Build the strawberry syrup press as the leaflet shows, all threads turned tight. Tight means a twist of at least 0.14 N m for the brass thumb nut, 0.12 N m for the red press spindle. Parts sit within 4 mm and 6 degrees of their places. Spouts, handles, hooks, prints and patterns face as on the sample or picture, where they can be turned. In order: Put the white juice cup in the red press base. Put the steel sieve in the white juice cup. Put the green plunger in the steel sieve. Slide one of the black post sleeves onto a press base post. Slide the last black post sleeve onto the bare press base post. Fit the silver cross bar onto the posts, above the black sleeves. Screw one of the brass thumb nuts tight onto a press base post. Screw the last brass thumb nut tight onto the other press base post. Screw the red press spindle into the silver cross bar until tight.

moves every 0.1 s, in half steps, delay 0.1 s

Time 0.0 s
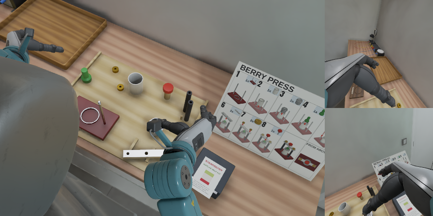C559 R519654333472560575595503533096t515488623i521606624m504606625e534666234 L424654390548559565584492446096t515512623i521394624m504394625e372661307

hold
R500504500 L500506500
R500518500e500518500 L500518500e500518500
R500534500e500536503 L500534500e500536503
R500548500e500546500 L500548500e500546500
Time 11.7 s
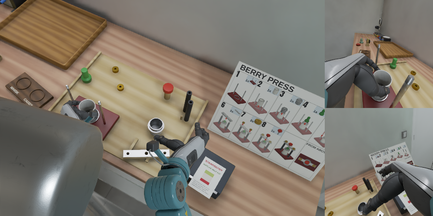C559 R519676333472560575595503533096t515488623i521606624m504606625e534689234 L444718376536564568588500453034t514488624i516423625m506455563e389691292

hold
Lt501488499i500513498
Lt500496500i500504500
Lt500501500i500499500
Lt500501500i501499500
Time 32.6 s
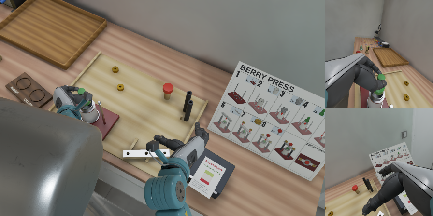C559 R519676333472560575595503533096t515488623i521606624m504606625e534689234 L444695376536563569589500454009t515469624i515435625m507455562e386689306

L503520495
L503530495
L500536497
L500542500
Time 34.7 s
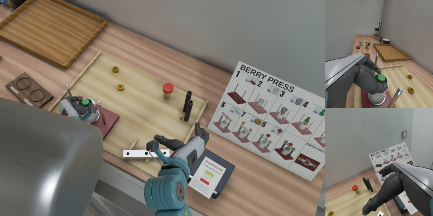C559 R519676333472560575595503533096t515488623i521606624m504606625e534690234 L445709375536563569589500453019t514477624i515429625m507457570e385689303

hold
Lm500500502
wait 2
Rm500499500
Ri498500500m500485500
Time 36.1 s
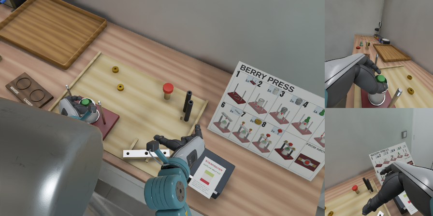C559 R519676333472560575595503533072t515488623i516605624m506543575e534690234 L445709375536563569589500453019t514477624i515429625m507457574e385689303

R513532526499502498500t500511501i499489501 L487474477
R520546538t500512501i500488501 L487462477500506500500
R523556548496504498500t500513500i500487500 L494458489498512501500e475490510
R527568557496504498500t500512500i500487500 L511464527498522501500e481488538
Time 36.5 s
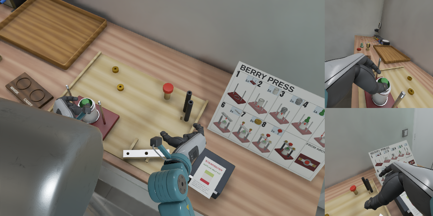C559 R522684339473560575595503532054t515499624i515593625m506543574e534690235 L443703371538563567587500451019t514477624i515429625m507457574e382689301

R529574563498504497500t500513500i500487500 L531472565500530500500e487486561
R533580565496504495500t500514500i500487500 L539474586500534500500e491482573
R532580567495504497500t500512500i500488500 L542474589500536500500e492476577
R529578563496506498500t500510500i500495500 L542474589500536500500e492472577
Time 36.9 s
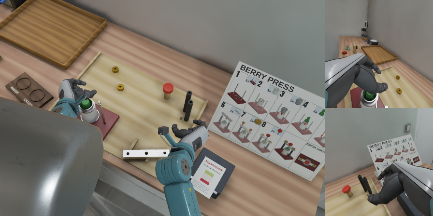C559 R529700353477564574596502529031t515515624i515577625m506543574e534689241 L450697384551564558575500434019t514477624i515429625m507457574e379686312

R528572559498506497500t500507500i500495500 L542474589500538500500e494468576
R526564553498504497500t500501499i500495499 L543474591500538500500e498464575
R522554544498502497500t501513497i502482496m500500497 L543474591499536498500e501460573
R516540533499502498500t500499500i500499500m500501500 L541476585499534498500e507460568
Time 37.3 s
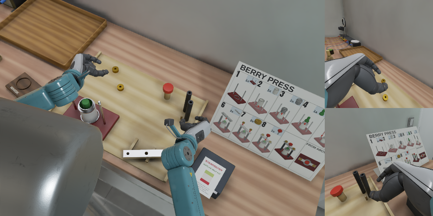C559 R535714365480566573597501526019t515522624i515570625m506543574e532689250 L459691402564564542555500416019t515477624i515429625m507457574e378679328

R510526523499502498500t501512498i501491498m500500499 L536478578500532500500e510460561
R505514513t499496501i499508502m500500502 L533482568500528500500e512464554
R505508506m500500501 L527484557500524500500
L521488542500518500500
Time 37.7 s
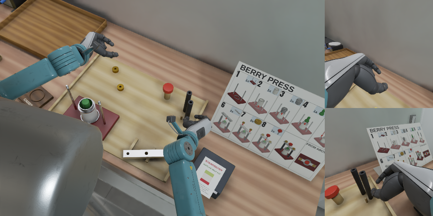C559 R537720369482566573597500525011t516528623i516565624m506543574e531688255 L467687417572564527535500406019t515477624i515429625m507457574e380671341

Rt500497501 L512492529500512500500
L508496517500506500500
L503498508
L502500503500502500500
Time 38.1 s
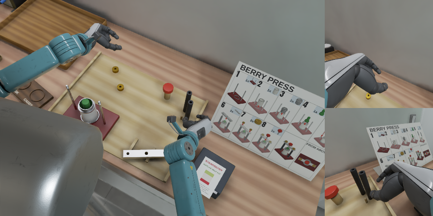C559 R537720369482566573597500525018t515524624i515570625m506544574e531688256 L470685423573565521528500404019t515477624i515429625m507457574e382667346

hold
L500500500
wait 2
R496508508
R492516519
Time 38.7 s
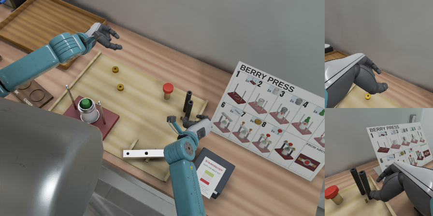C559 R537720369482566573597500525018t515524624i515570625m506544574e531688256 L470685423574565521527500404019t515477624i515429625m507457574e383667347

R491526530
R490530533
R492526529
R493518521
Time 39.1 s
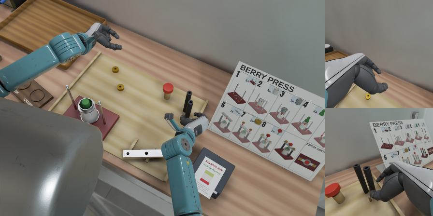C559 R535725374482566573597500525018t515524624i515570625m506544574e528687261 L470685423573565521527500404019t515477624i515429625m507457574e383667347

R497508510
hold
R500500500
Rt500506500i500496500
hold
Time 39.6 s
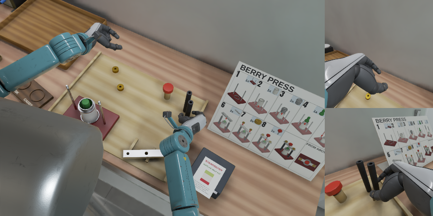C559 R534727377482566573597500525018t515524624i515570625m506544574e526686264 L470685423573565521527500404019t515477624i515429625m507457574e383667347

Rt500506500i500495500
Rt500505500i500495500
Rt500504500i500495500
Rt500504500i500495500
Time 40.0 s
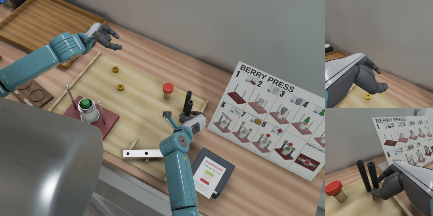C559 R534727377482566573597500525009t515530625i516565625m506544574e526686264 L470685423574565521527500404019t515477624i515429625m507457574e383667347

Rt500505500i500499500
Rt500503499i500497499
Rt500507498i501493498m500500497
Rt501509496i502488496
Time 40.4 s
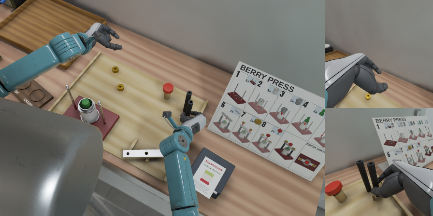C559 R534727377482566573597500525006t515533625i515563626m506544574e526686264 L470685423573565521527500404019t515477624i515429625m507457574e383667347

Ri502489497m500500497
Rt501510497i502489497m500500497
Rm500500497
Rm500500497
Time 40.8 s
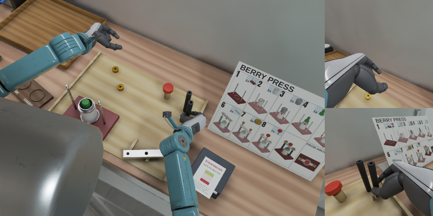C559 R534727377482566573597500525004t515533624i516561625m506544571e526686264 L470685423573565521527500404019t515477624i515429625m507457574e383667347

hold
R500496500m500500497
R500482500
R500466500e516498498
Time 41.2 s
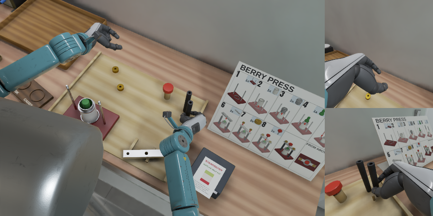C559 R534727377482566573597500525004t515533624i516561625m507544568e526686264 L470685423573565521527500404019t515477624i515429625m507457574e383667347

R490452497500494500500t502510497m500500497
R475444494500488500500
R456444489500478500500
R438446485500470500500m500501498
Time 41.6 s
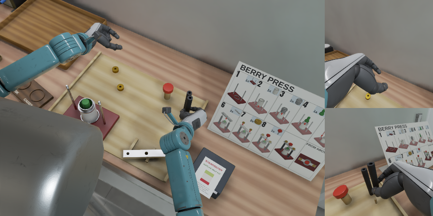C559 R531716376478566571595500530004t515534624i516561626m507544564e530686262 L470685423574565521527500404019t515477624i515429625m507457574e383667347

R428446483500466500500
R422446482500464500500e529492492
R422444482500462500500
R422444482498462501500
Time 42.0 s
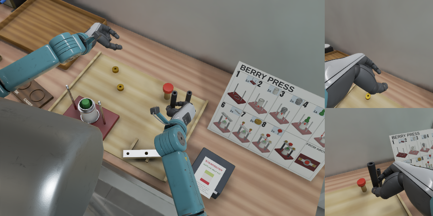C559 R515705372461566564585499553005t515534624i516561626m507545562e536685260 L470685423574565521527500404019t515477624i515429625m507457574e383667347

R421444483498462501500
R421444483500462500500
R422444482500462500500
R421446483500462500500e520478532
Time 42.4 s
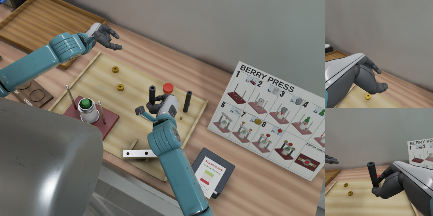C559 R500695369447567552570500571005t515534624i516561626m507545562e538683262 L470685423573565521527500404019t515477624i515429625m507457574e383667347

R416452490501464502500e511478540
R412458495500464503500
R411468503498468501500
R413482509500472500500t503510498
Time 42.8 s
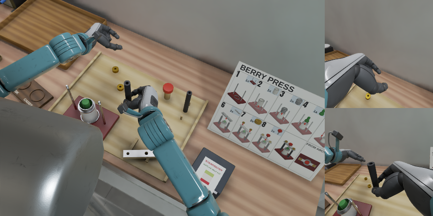C559 R479683365434566534546500589005t515534624i516561626m507545562e539678272 L470685423573565521527500404019t515477624i515429625m507457574e383667347

R424494514500478500500
R438500515500484500500
R454502513500490500500
R467504510501494502500
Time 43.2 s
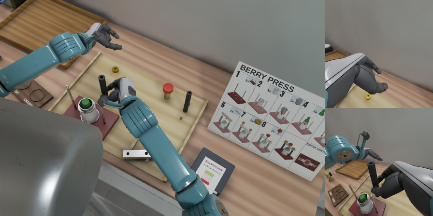C559 R465682367430567525534500594005t516534624i516561626m507545562e534676278 L470685423573565521527500404019t515477624i515429625m507457574e383667347

R482502506
R492502503500498500500
hold
hold
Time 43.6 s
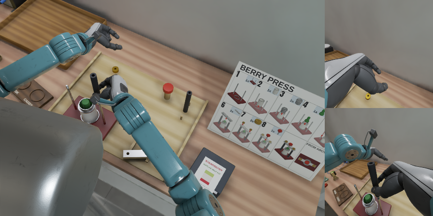C559 R460683369429566523531500595005t516534625i516561626m507545562e531676281 L470685423573565521527500404019t515477624i515429625m507457574e383667347

hold
hold
R500500500
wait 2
R500502500
R500504500
R500508500
R500510500
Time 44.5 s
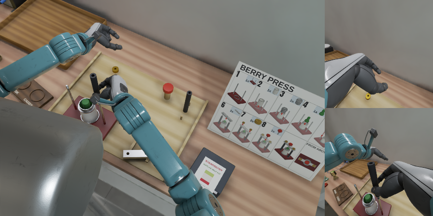C559 R460683369429566523530500595005t516534625i516561626m507545562e531676281 L470685423573565521527500404019t515477624i515429625m507457574e383667347

R500510500
R500510500
R500510500e506500498
R500510500
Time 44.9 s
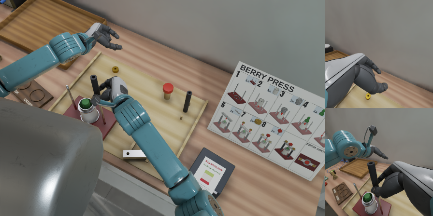C559 R460685369429567523530500595005t516534625i516561626m507545562e531676280 L470685423573565521527500404019t515477624i515429625m507457574e383667347

R500510500
R502508499
R502506499
R500504500
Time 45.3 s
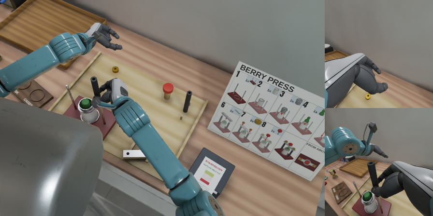C559 R460687369429567523530500595005t516534625i516561626m507545562e531677279 L470685423573565521527500404019t515477624i515429625m507457574e383667347

hold
hold
hold
R500506500
R500514500
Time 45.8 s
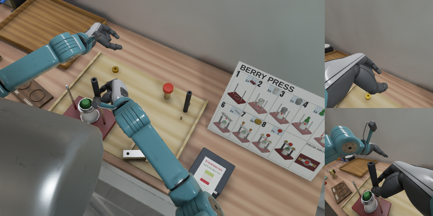C559 R460688369429567523530500595005t516534625i516561626m507545562e531677279 L470685423573565521527500404019t515477624i515429625m507457574e383667347

R502526499
R502536499
R500550500
R500564500
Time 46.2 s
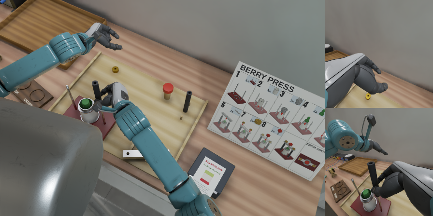C559 R460694369429567523530500595005t516534625i516561626m507545562e530679277 L470685423573565521527500404019t515477624i515429625m507457574e383667347

R500570500
R500572500
R500570500e490508490
R500568500e489506493
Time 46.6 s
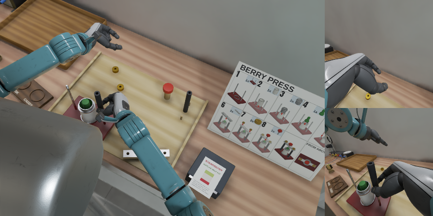C559 R460707369429567523530500595005t516533625i516561626m507545562e528681274 L470685423573565521527500404019t515477624i515429625m507457574e383667347

R500558500e489504496
R500546500
R500532500
R500522500
